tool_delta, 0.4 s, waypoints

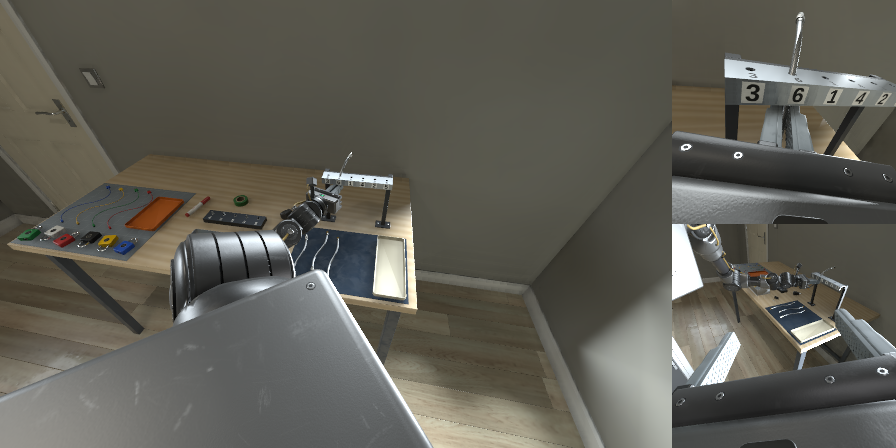R 422 290 67, -72 16 68, 62 -30 73, 110. L 8 497 757, 50 2 86, 86 0 -50, 6. Camera 1491, 0 66 75, 100 0 0

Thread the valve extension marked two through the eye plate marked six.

R500500500 L496500500500500500501
